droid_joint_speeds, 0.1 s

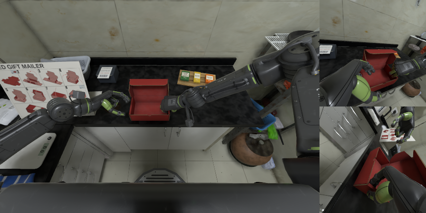R joints 101 23 -141 105 14 -11 57, 459 -43 849, 33 -3 -94, 9 100 0, 8, tips 14 31 125, 23 53 126, 6 55 125, -10 42 56, -22 42 51. L joints 11 67 -27 124 77 -33 47, 406 161 965, -6 -76 -64, -100 8 0, 57, tips 15 -11 124, 24 -83 125, 6 -83 125, -10 -40 66, -21 -39 60. Torso joints 454. Base. Head 0 55. Camera 95 2 1412, 57 0 -82, 0 -100 0

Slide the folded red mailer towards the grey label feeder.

[0.04, 0.02, -0.02, 0.03, 0.01, 0.02, 0.00, 0.87, -0.001, -0.029, 0.001, -0.002, 0.043, -0.004, 0.000, 0.033, -0.003, 0.004, -0.007, 0.010, 0.000, 0.000, 0.000, 0.00, 0.00, 0.00, 0.00, 0.00, 0.00, 0.00, 0.40, 0.000, 0.000, 0.000, 0.000, 0.000, 0.000, 0.000, 0.000, 0.000, 0.000, 0.000, 0.000, 0.000, 0.000, 0.000, 0.000, 0.000, 0.000, 0.00, 0.00, 0.00]
